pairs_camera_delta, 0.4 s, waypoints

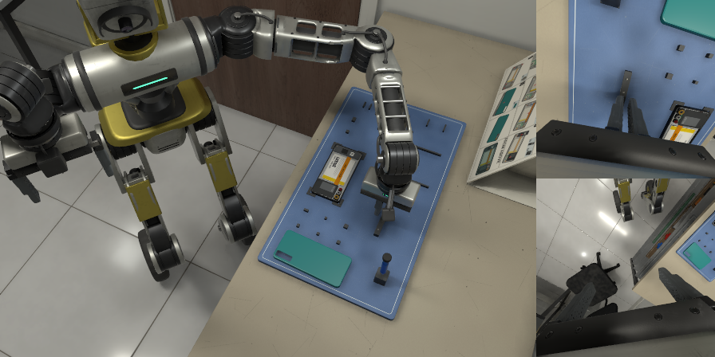R -319 4 824, 4 55 83, 92 -35 19, 110. L 260 75 1155, 3 54 84, -89 -36 27, 10. Base. Camera 1059, -4 -55 -83

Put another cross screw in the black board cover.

R: position x=+0 y=+0 z=+0 | L: position x=+3 y=+8 z=-1 rotation rx=-0.4 ry=+0.5 rz=-0.3 grip=+1 | base forward=+0 left=+0 turn_left=+0.0
